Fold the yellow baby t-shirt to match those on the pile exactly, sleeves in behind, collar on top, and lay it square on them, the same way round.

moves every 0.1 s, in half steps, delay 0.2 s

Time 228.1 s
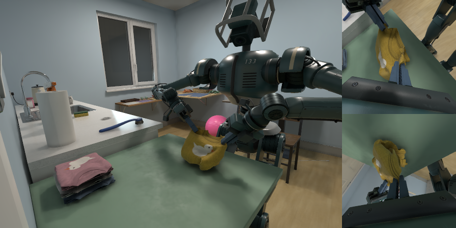C513 R525561422552568448528544585004e479525524 L546564395454570555587548512004e644525349

R492442500512522478500 L504446504521472487500
R494440500512522478500e494472503 L504442504521472487500
R497436500512520478500 L504438504522472485500
R497434500512520478500 L506432503522474485500
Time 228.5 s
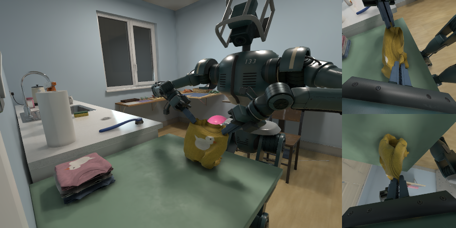C513 R524550422554564445547531583004e478522525 L547553397450566556586535536004e647522349

R499430501512518484500 L504426504519476485500e506468494
R500422503512514487500 L506422506517480485500e501464493
R502418504512512490500 L507416504514484486500
R502416504511512491500 L506410503512486487500
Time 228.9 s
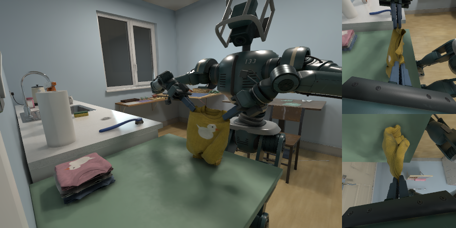C513 R524536422555561443561517577004e477517525 L547539397446562556581520555004e649517348

R503418506508510491500 L504410504510488490500
R503424506508508491500 L506414506508490491500
R503432506508508494500 L506424503507492490500
R503440506507508496500 L504432501505492491500
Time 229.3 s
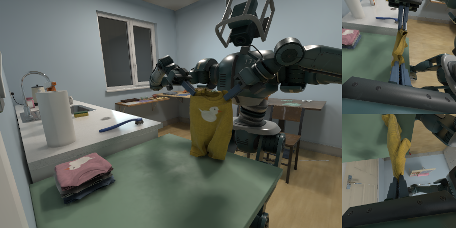C513 R524519422555561443568507573004e475511522 L548521398445562557576508564004e647510347

R502452504504506496500e497474492 L503444503504494493500
R500460503504504496500e497476494 L503454503503496494500
R500472503 L503470500503496497500
R501484501503502500500 L501482499
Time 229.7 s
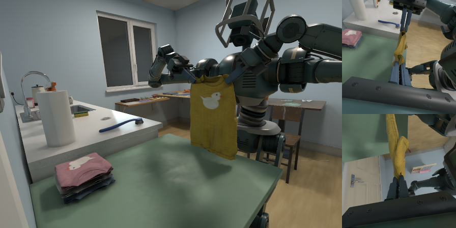C513 R525507423555561443571501570004e474506520 L549508399446562557573501568004e644505346

L501492499
R499498501
hold
L501500499499500499500
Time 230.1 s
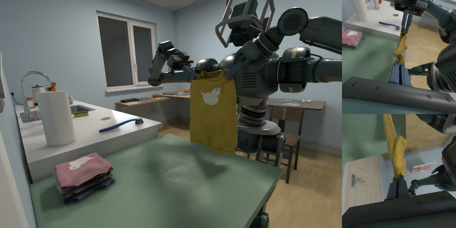C513 R525504423555561443572499569004e474503519 L549504399445561557572500570004e643503345

hold
hold
hold
hold
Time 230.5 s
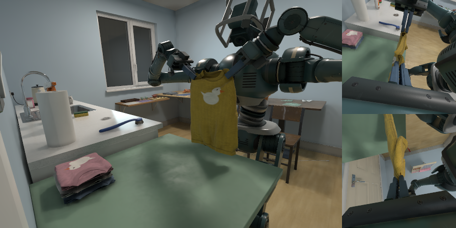C513 R525504423555561443572499569004e474503519 L549504399445562557572500570004e643503345

hold
hold
hold
hold
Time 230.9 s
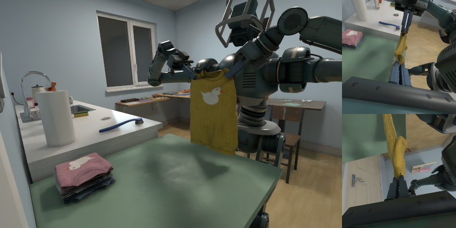C513 R525504423555561443572499569004e474503519 L549504399445562557572500570004e643503345

hold
hold
hold
hold
